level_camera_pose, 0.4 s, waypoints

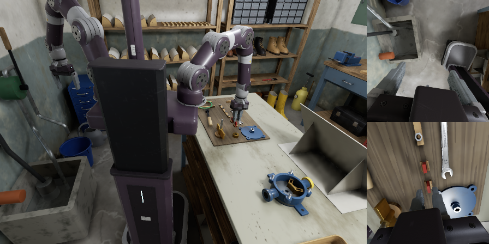R 340 647 997, 0 100 0, 97 0 22, 21. L -626 454 997, 0 100 0, 100 0 -8, 94. Base. Camera 716, 1 56 83, 100 -2 0
R585662499500600500597500522021 L343613499500600500600500492094 B500500500

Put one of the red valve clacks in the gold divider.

hold
